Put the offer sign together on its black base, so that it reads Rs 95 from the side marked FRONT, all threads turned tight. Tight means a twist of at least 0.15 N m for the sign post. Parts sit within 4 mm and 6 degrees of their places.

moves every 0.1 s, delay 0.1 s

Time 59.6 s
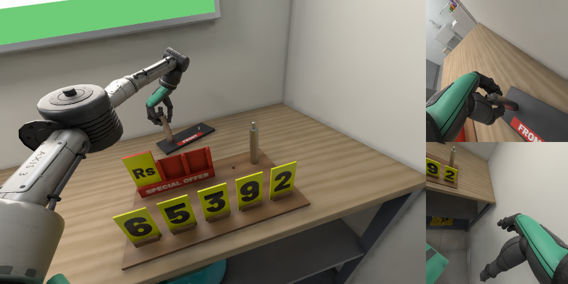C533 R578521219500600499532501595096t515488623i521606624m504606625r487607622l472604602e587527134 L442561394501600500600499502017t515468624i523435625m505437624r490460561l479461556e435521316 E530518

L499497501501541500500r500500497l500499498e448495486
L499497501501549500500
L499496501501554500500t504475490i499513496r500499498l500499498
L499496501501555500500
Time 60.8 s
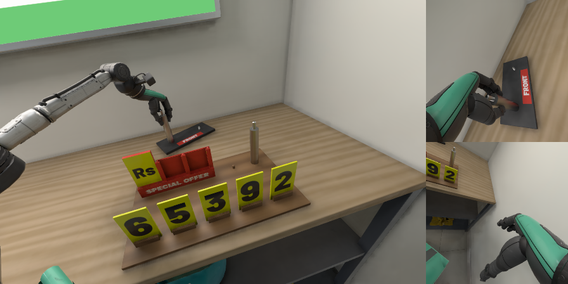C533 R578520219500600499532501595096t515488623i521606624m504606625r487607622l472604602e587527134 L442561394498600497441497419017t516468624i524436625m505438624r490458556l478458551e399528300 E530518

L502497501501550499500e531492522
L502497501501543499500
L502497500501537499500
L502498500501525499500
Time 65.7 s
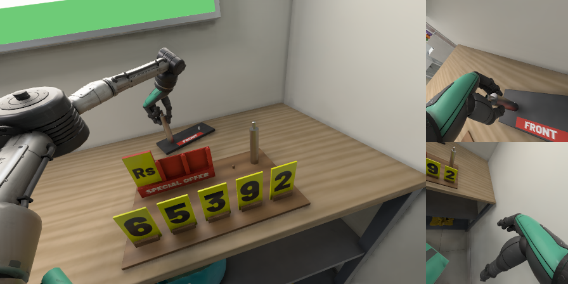C533 R578521219500600499532501595096t515488623i521606624m504606625r487607622l472604602e586527134 L442561394502600500592498460017t515468624i523436625m505437624r491460558l479460553e420520312 E530518

L499496502501556500500e453505477
L499496502501556501500r499499499l500499499
L499496502502556500500
L499496502502556500500
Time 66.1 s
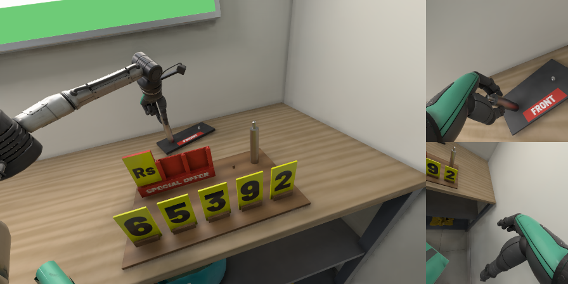C533 R578520219500600499532501595096t515488623i521606624m504606625r487607622l472604602e587527134 L442561394501600497536497407017t515469624i523436625m505438624r490459557l478458552e402524303 E530518

L499496502502556500500i499512496r500499499
L499496502502555500500
L500496502502555499500e500502499
L501496502501556499500e510497508
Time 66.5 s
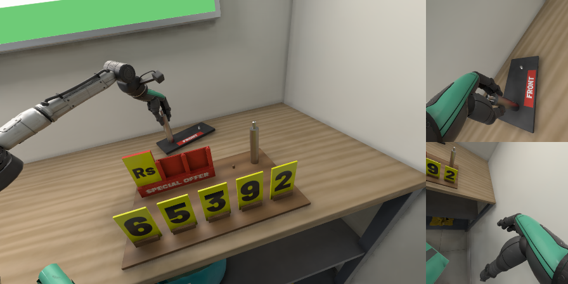C533 R578520219500600499532501595096t515488623i521606624m504606625r487607622l472604602e587527134 L442561394499600496460496408017t516468624i524436625m505438624r490458556l478458551e398528299 E530518

L501496501501556499500e521494517
L502497501502551499500t501474490i498513496r500499499e530495522
L502497501502543499500
L502497500501538500500
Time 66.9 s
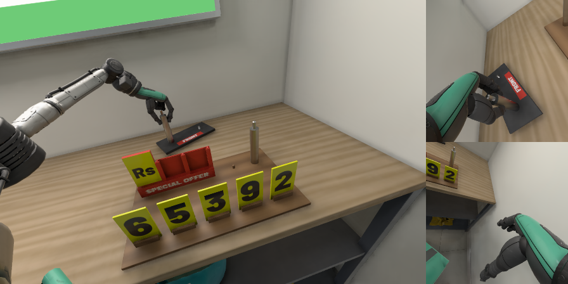C533 R578520219500600499532501595096t515488623i521606624m504606625r487607622l472604602e587527134 L442561394498600498410498457016t516468624i524435625m505438624r490457556l478458551e408526307 E530518

L502498499501527500500
L503498499500513499500
hold
hold
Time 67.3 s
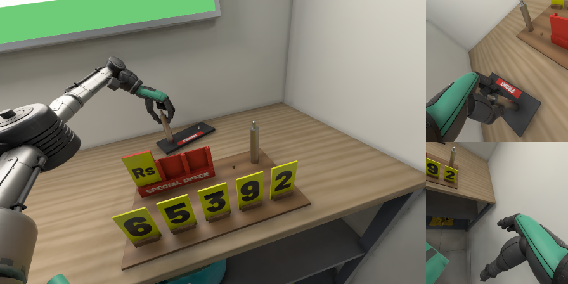C533 R578520219500600499532501595096t515488623i521606624m504606625r487607622l472604602e587527134 L442560394499600499402498479016t516468624i524436625m505438624r490457556l478458551e419525312 E530518

L502498499500499500500t501477491i497512496m500508497
L502497500500497500500t500489497i499506499m500504499
L501497500500490500500t501500500i501500500m500499500
L501497500500481500500t501501500i501499500
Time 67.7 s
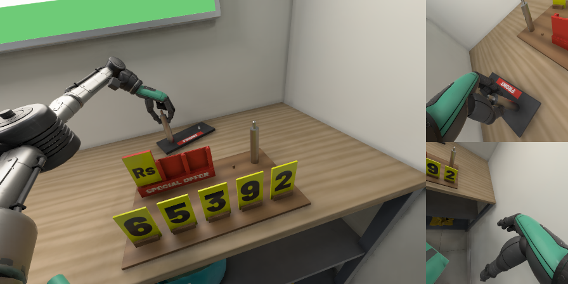C533 R578520219500600499532501595096t515488623i521606624m504606625r487607622l472604602e587527134 L442560394498600498404498474018t515470624i525436625m505438625r490457556l478458551e416525311 E530518

L500497500500467500500t501501500i500498500m500498500
L500497500500455500500t500501500i499497500m500498500e457503473
L500498500500449499500t500502500i500496500m500496500
L500498499501448499500t500505499i500496500m500495500r500500503l500501501
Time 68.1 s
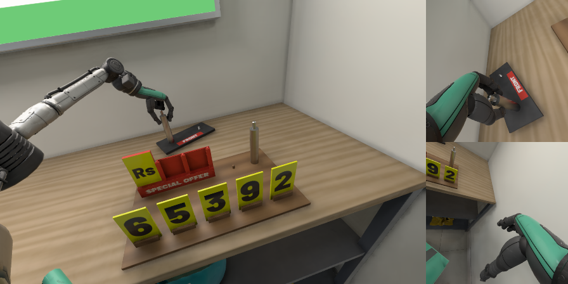C533 R578521219500600499532501595096t515488623i521606624m504606625r487607622l472604602e587527134 L442560395499600497433497426024t515472625i524432625m505435624r490457556l478458551e401527302 E530518

L500500500500448499500t500505500i500498500m501496501r500501503l501502505
L501500500500448499500t500503500r500502507l500501504e498496495
L501500500500448499500i499500500r500501504l500501503
L500499500500448500500m500499500r500500504l500500502
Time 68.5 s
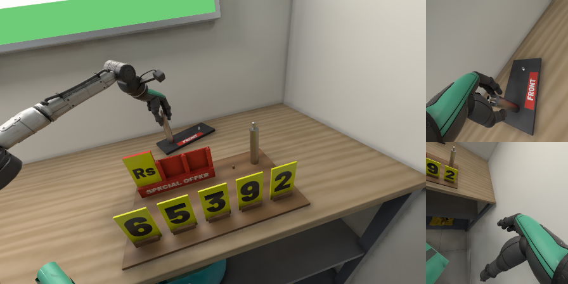C533 R578521219500600499532501595096t515488623i521606624m504606625r487607622l472604602e587527134 L442560394502600498501498400031t515477624i524430625m506431625r490459562l478460555e398526299 E530518

L500500500499447500500r500500502
L500500500499447500500r500500502l500500502e532485521
L501500500499447500500r500500502
L500500500498448501500l500500502e545485522
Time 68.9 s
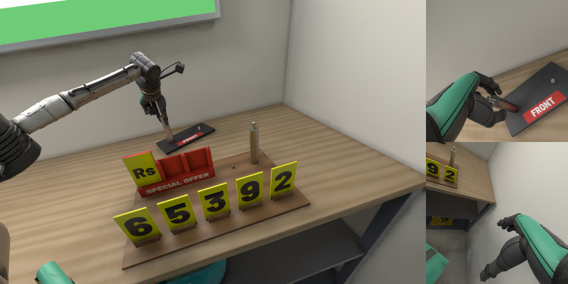C533 R578521219500600499532501595096t515488623i521606624m504606625r487607622l472604602e587527134 L442560395504600500568498427032t515477624i524430625m506430625r490459564l478460558e409521306 E530518

L501501499498448500500
L501501499498449500500r500501501
L501502498498455500500l501501501
L501502498498461500500
